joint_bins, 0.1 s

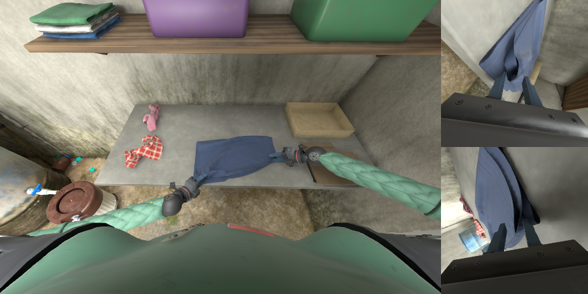R joints 6 70 -42 119 89 -28 -136, 550 -297 859, 32 69 -64, -27 -58 -77, 35. L joints 1 54 -63 133 -34 -36 -24, 429 85 856, 72 -56 -41, 32 -25 91, 35. Torso joints 825. Base. Head 0 55. Camera 128 -2 1573, 57 0 -82, 0 -100 0

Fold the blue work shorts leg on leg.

128 128 128 128 128 128 128 67 127 128 129 128 127 130 130 68 128 128 128 128 128 128
